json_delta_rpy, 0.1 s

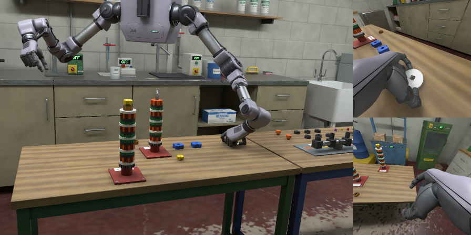R 483 -317 323, -18 42 -89, 95 31 -5, 40, tips 15 9 124, 24 84 126, 5 43 74, -11 40 66, -27 38 59. L 165 526 -2, -46 -6 -89, -21 98 5, 32, tips 16 -14 109, 24 -80 110, 5 -44 75, -11 -40 66, -27 -38 59. Base. Camera 1703 708 493, -93 -29 -24, -31 95 6

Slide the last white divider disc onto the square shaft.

{"right": {"grip": 0.41}, "left": {"position": {"x": 0.3, "y": 0.1, "z": 0.8}, "grip": 0.18, "thumb": {"thumb_x": 0.0, "thumb_y": -2.1, "thumb_z": 0.0}, "index": {"index_x": -1.0, "index_y": 1.8, "index_z": -0.9}, "middle": {"middle_x": 0.0, "middle_y": 0.0, "middle_z": -1.0}, "ring": {"ring_x": 0.0, "ring_y": 0.0, "ring_z": -2.0}, "little": {"little_x": -0.2, "little_y": -0.3, "little_z": -2.1}}}
